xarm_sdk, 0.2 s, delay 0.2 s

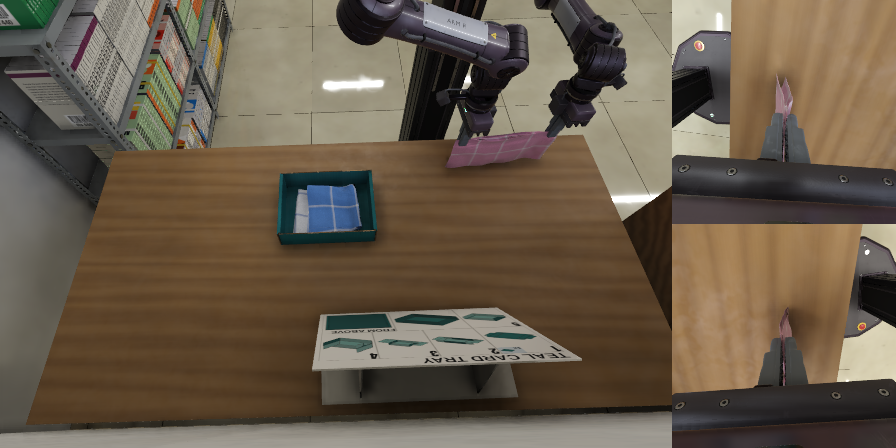R 326 -102 131, 0 0 -100, -100 6 0, 3. L 337 136 130, 0 0 -100, 100 -6 0, 3. Base. Camera 907 -510 871, -47 5 -88, 15 99 -2
right.set_servo_cartesian([325.8, -101.8, 130.9, -180.0, -0.1, -93.2])
right.set_gripper_position(22)
left.set_servo_cartesian([337.1, 136.2, 129.8, -179.9, 0.1, 86.7])
left.set_gripper_position(21)
base.move(0.0, 0.0, 0.0)

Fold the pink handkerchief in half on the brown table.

right.set_servo_cartesian([357.3, -103.8, 113.6, -182.1, 0.2, -93.2])
right.set_gripper_position(36)
left.set_servo_cartesian([369.0, 134.2, 113.2, -177.8, 0.0, 86.7])
left.set_gripper_position(32)
